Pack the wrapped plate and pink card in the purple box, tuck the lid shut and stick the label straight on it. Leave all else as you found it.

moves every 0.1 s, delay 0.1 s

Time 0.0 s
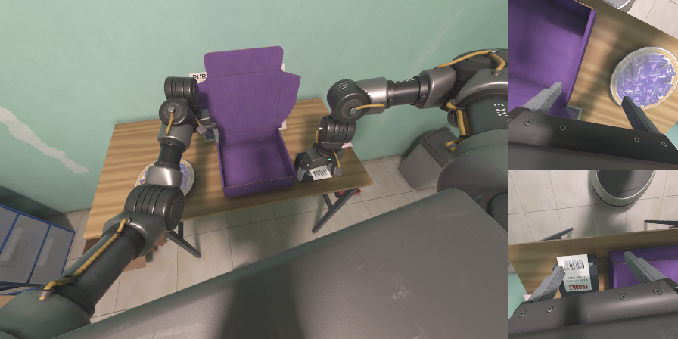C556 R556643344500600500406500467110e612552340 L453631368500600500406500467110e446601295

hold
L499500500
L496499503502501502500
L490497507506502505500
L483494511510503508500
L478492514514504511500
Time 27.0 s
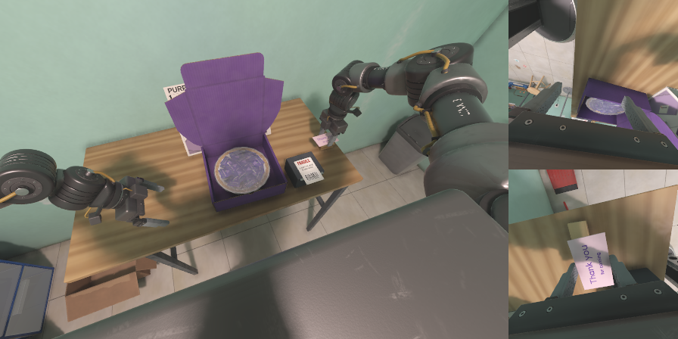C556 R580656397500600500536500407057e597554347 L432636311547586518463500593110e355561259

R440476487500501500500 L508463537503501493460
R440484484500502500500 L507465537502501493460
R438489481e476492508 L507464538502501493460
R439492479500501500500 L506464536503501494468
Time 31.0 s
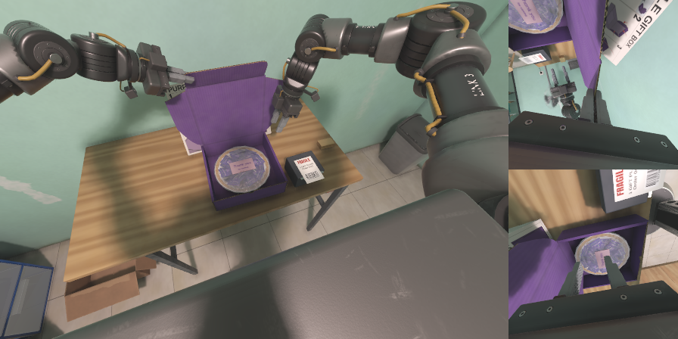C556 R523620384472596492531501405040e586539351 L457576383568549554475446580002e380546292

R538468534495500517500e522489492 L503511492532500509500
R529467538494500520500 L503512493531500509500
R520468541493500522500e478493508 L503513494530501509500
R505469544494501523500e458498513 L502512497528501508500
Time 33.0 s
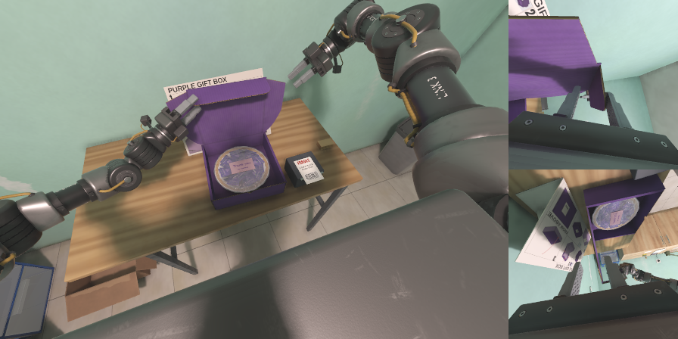C556 R535597414427565479530503405040e575542354 L457592376562481576510406468050e378590276

L466506472486500496500
L465505483482500495500
L469503498477499494500
L474501508473499493500e484467497
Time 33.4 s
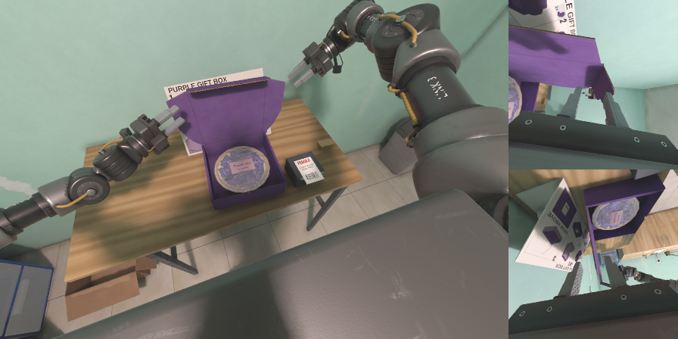C556 R535597414427565479530503405040e576542354 L444594367560494579503400491040e366584265

L478501513472499492500e488465503
L479501512472499492500
L479501510471499492500
L480499508471499492500
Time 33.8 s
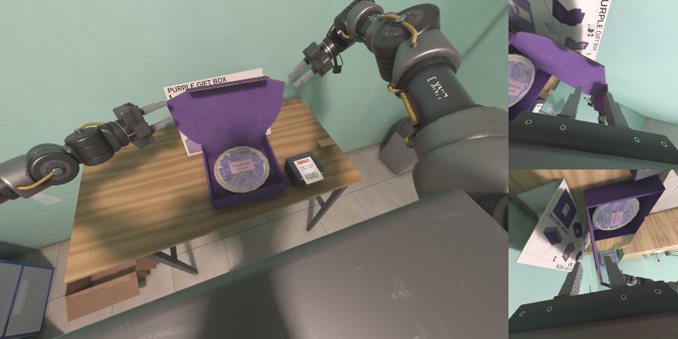C556 R535598413427565479530503405040e575542353 L435594371560519578492405529040e360572264

L482500508471498493500
L485501508470498493500
L487502507470499492500
L489502506471499492500
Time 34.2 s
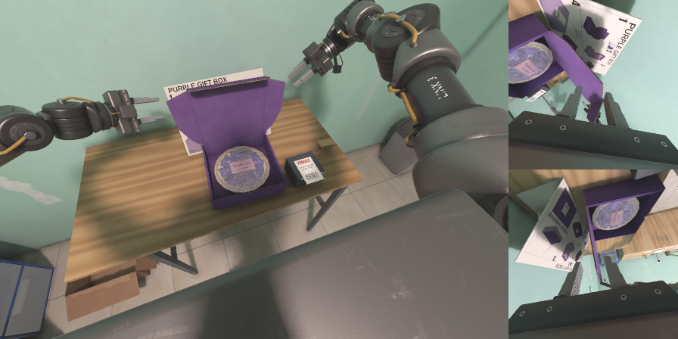C556 R535597414427565479530503405040e576542354 L428595375562541567481425564040e361560269

L491503506471499492500e517474525
L492503505471499493500e522476529
L494504504471499493500e527478531
L497505503471499493500
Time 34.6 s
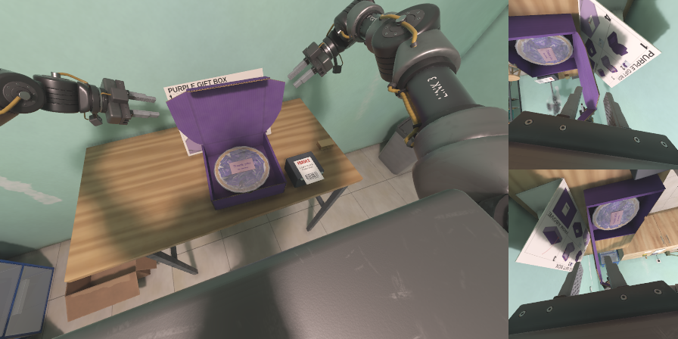C556 R535598414427565479530503405040e576542354 L425596377566556550474454585040e367551279

L498505504471499492500
L499503503476499493500
L500502502486499497500
hold
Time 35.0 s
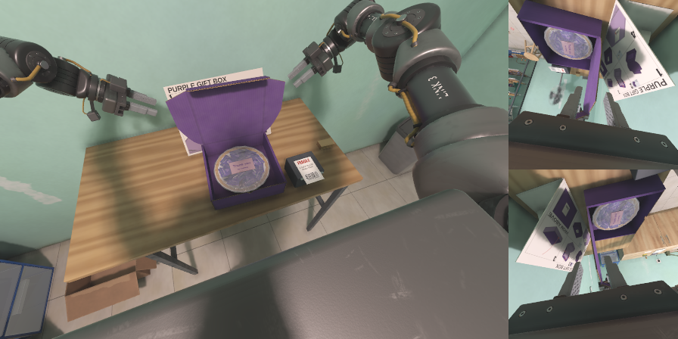C556 R535597413427565479530503405040e575541353 L423598378573563526470496595040e381544292

hold
hold
hold
hold
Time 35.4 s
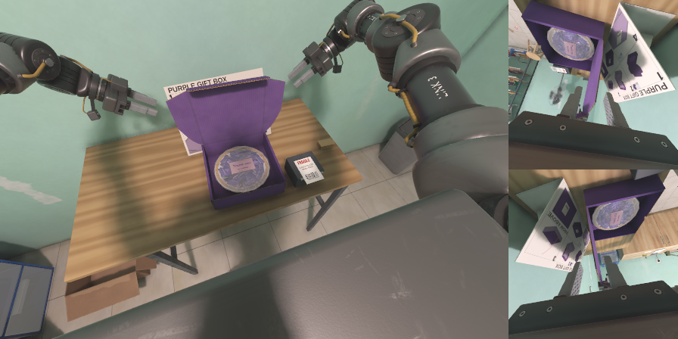C556 R535597414427565479530503405040e576542354 L423598378572564525469497595040e384543295

R501501501
R501501501 L501500500
hold
hold
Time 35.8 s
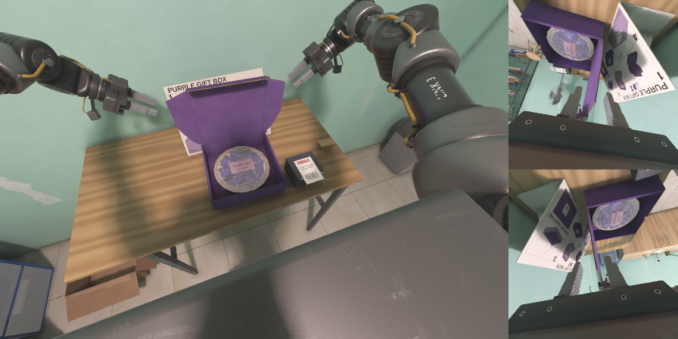C556 R535598414427565479530503405040e575542353 L423598378572564525469497595040e384543294

hold
hold
R491510495500503500500 L511509507500501500500
R482520489500506500500 L522518513500502500500
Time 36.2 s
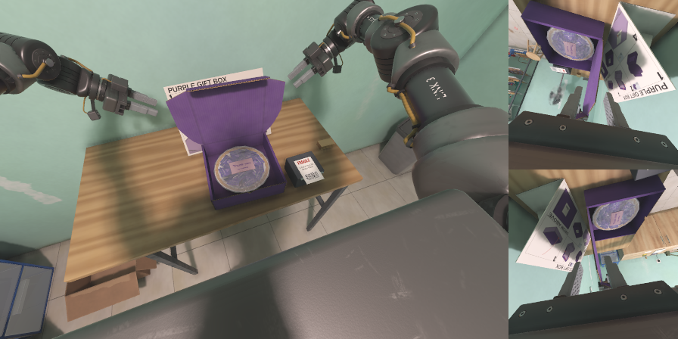C556 R535598414427565479530503405040e575542354 L424598378572564525469497595040e384543295

R476524487 L530525513
R478521492500502500460 L527523510500501500460
R484514495 L517515506
L505506502
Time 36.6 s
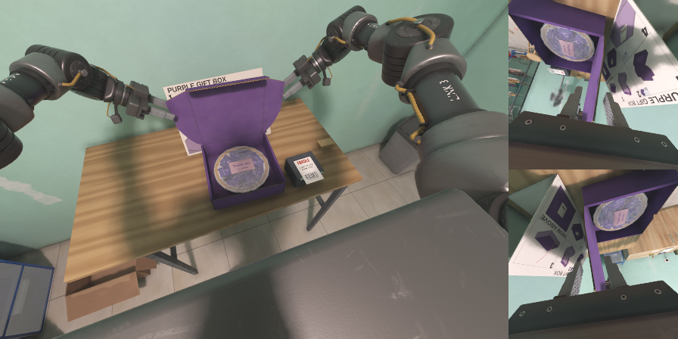C556 R526607410426564483525503403036e580544353 L434607383573564523472497596040e392548300

hold
hold
hold
R501500499500502500500 L502500499500498500500
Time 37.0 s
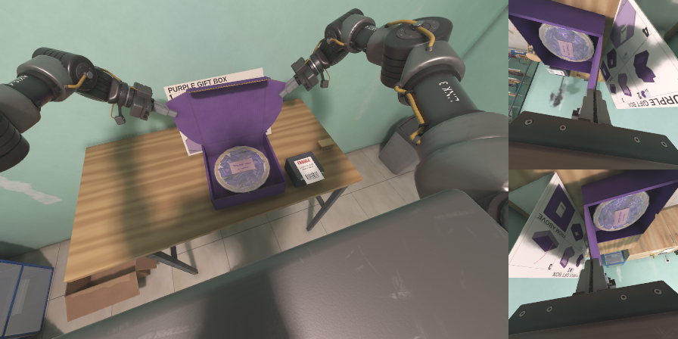C556 R525607409426565483525503403002e581545353 L435608383573564524471497596002e395549301

R500502495499510500500 L504501495499490500500
R500502490499518501500e561517481 L506501490499481499500
R500502486500524501500 L509501487500475499500
R499502486500528501500 L510501487500472498500
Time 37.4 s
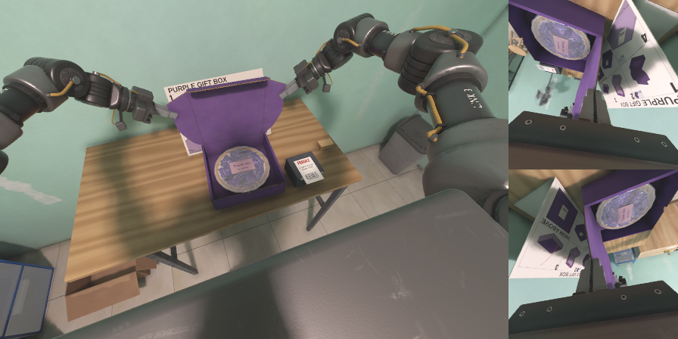C556 R526608408424565495509503400002e593548350 L435608381567565537455497589002e385554295

R497501486499530502500 L512501489500470498500e473525471
R496501487499530502500 L513500490500470498500
R494501487499530502500 L514500491500470498500
R493501487499530502500 L515500492500470498500
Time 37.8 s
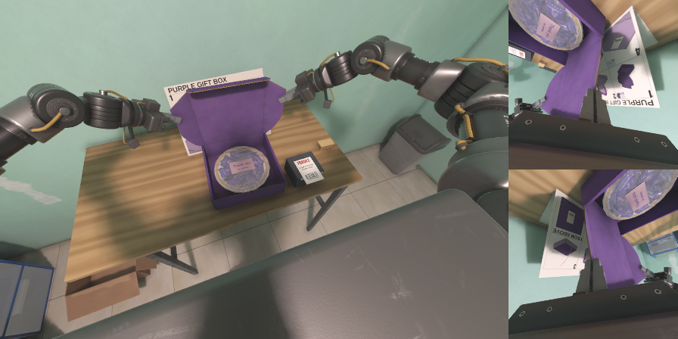C556 R525608402428564527468503405002e615557338 L439608376546563562422497562002e372564282

R491501487500530502500 L515500494500471498500
R491501488500530501500e498505501 L516501495500471498500
R490501489499529501500e485501510 L516501496500470499500
R489501490499529501516 L516501497500470499516
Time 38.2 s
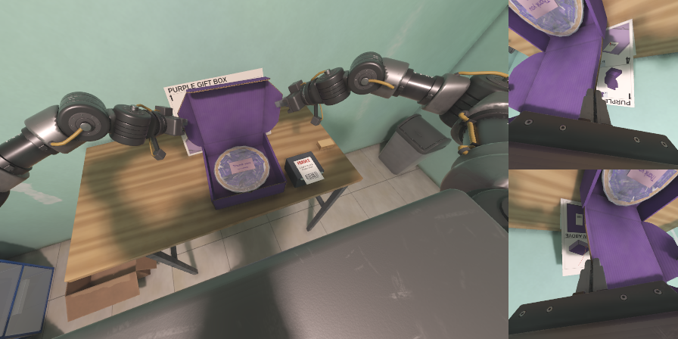C556 R522608397444563554432502427002e619561334 L444608374518563576403498524002e376568285

R491501493500522501500 L513500499500478499500
R495500497500511500500 L507500500500490500500
R498500500 L502500500500498500500
R499500499500500500528 L500500499500500500540
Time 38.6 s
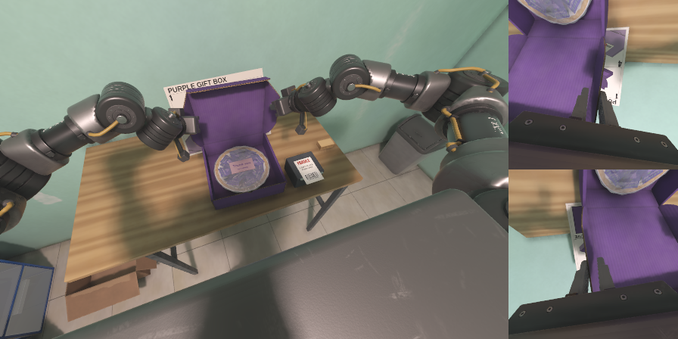C556 R519608394459563566416501447017e611561339 L448608373498562578400499499018e390568296

R502496494500499500500 L500495491500501500540
R508490487501498500500 L500485479501502500540e493484500
R513484481 L495478472501503500540e486470497
R515482478501498501460 L487477471501504500540e477461491
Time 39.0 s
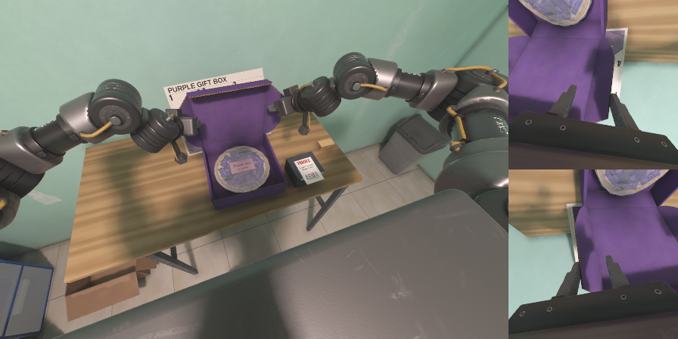C556 R521606392459563566416501446045e613560338 L448606369499562579400499500061e389566295

R517482485501497501460 L475482481501504500535e468472480
R520486497500495501460 L462491495500504500500e460492469
R522489511499495501471 L453496506500504499500e457506460
R523494520499495501500 L451498509500504498500e459510458
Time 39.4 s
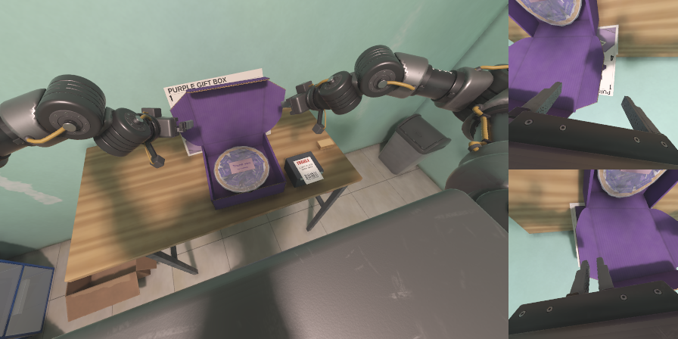C556 R529599388454561564419501442007e621556333 L437599363504561579400499506110e377556289

R524494524500495501500 L452496510500505498500e465507460
R525495523500494501500 L454495509500505499500e472503465
R520496517 L464496506
R509498509500498501500 L482498502501502499500
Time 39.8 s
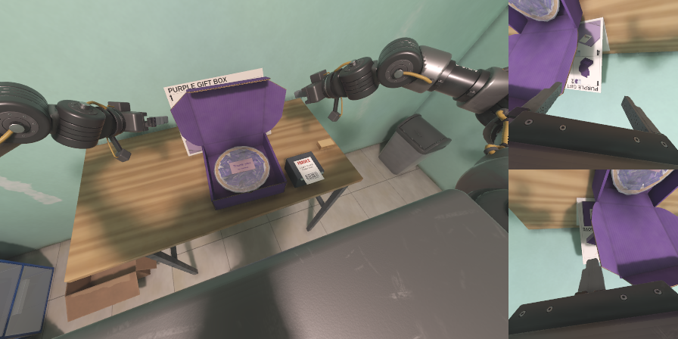C556 R537597395450561561423500436000e629555326 L420597366510561579401501511110e363558273

R502499503
L499501500500500500500
L501500500
hold
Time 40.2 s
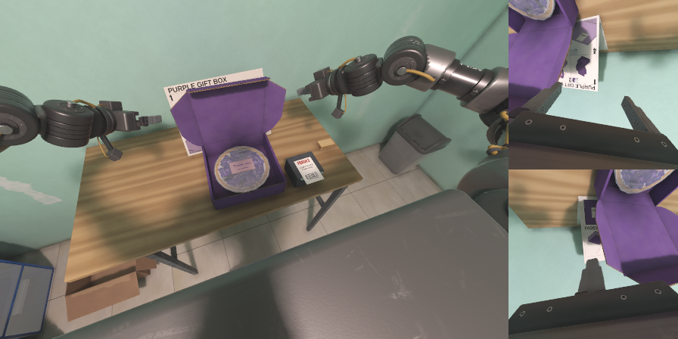C556 R540596398448561560424499435000e630554325 L415597367511560579401501513110e361559269

hold
hold
R499500499
R498500499 L499500499
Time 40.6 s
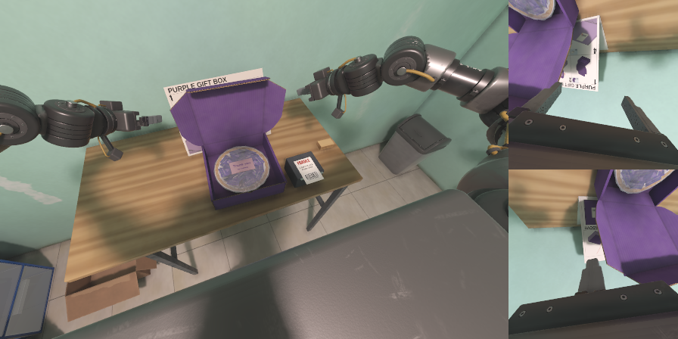C556 R540596398448561560424499435000e630554325 L416597367511560579401501513110e361559270

hold
hold
hold
R492508512498500500500 L501508515499500500500
R484517524 L502517529498500499500
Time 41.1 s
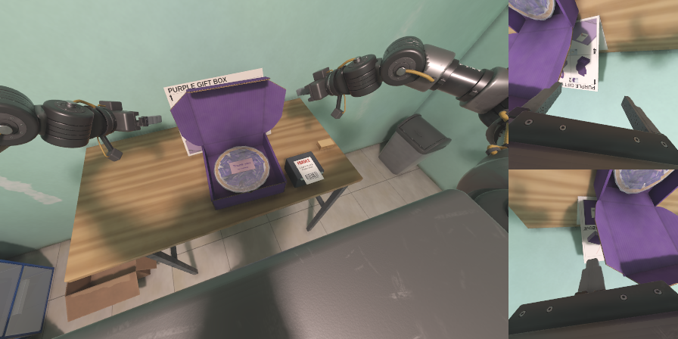C556 R539597397448561560424499435000e630555325 L415597366511560579401501513110e361559270

R479524528498500499500 L504524535
R479525523 L506524530499500500500
R480517505 L514518515
R483509486 L520510500
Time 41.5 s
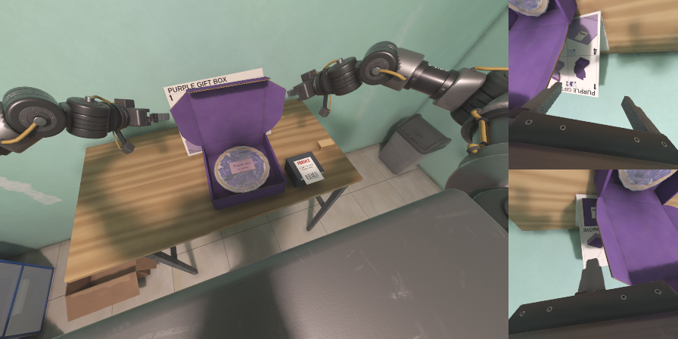C556 R532605406448563558424498435000e621559332 L417605378512562578401503513110e367563276

R485502473500499500500 L526503489501501500500
R485500472500495501500e501499499 L527501487500504500500e505501505
R483501480500485501500 L527502497500513499500e503500503
R482501488499475502500 L525502509500523498500e503500503
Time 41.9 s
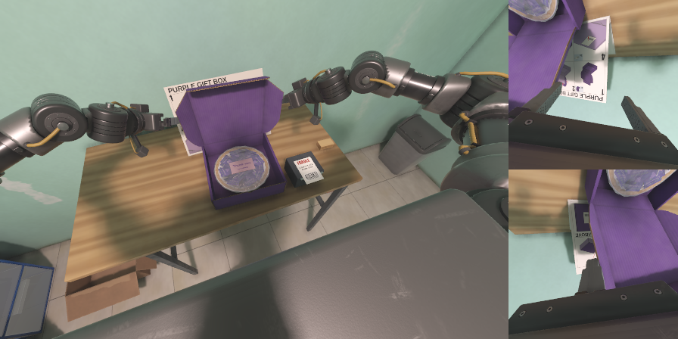C556 R525607400447563557425498433000e619561334 L426608377513562577401502515109e370566280

R483501494499470502500 L523502516500529497500e505498506
R483501496500469503500 L522502518501530498500
R486502495502471503500 L521502517502529499500
R490505490505474503500 L521502512504527500500
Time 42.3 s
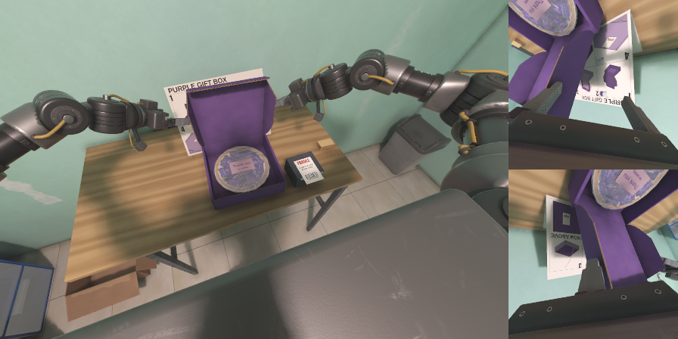C556 R520607396431562537450496413000e618561335 L434608380538561570410505544109e372565282

R498511478511482503500 L518505494510519503500
R505518467516491504500 L515508474517509505500
R510522459518497504500 L513514459519502506500
R510524459517500505500 L512516457518499505500
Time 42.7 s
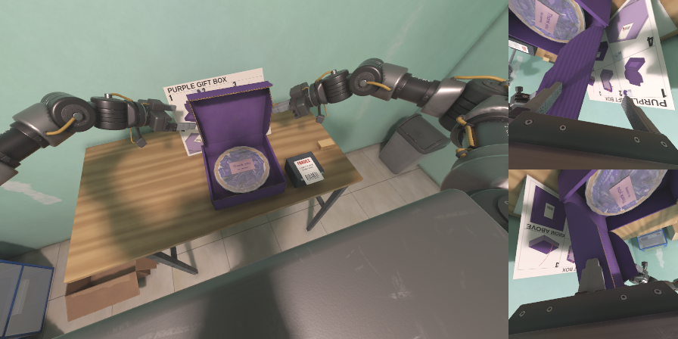C556 R518611388419554521480508402000e621564331 L443610379558555561430494572110e373568281

R509527463516500505500 L512521461517499504500e485532465
R509532467515500505500 L511526464516500504500
R508535471515500504500 L510530467516500504500
R507536475514501504500e506520484 L509531470515499504500
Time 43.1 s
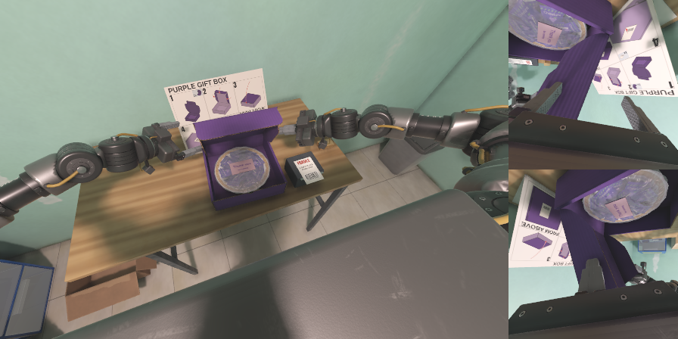C556 R522622374415542532479529407000e631571320 L447618364554542573432472567109e366581268

R505525484510501503500 L505522480510499503500
hold
hold
hold
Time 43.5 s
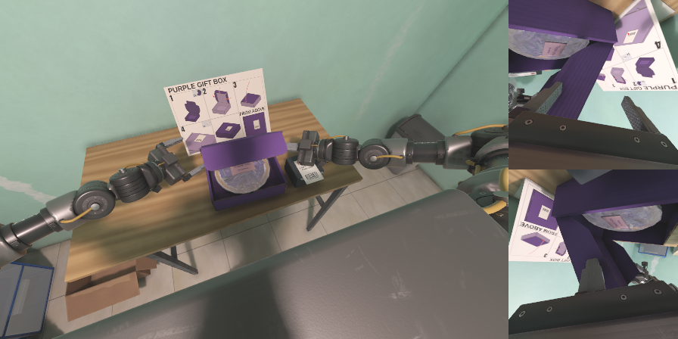C556 R524631367414534538477541412000e633576315 L449626356552534578433460562110e366591260

L499496502498508503500
L498490502495516507500
L505484492495520508500
L516484478495519508500
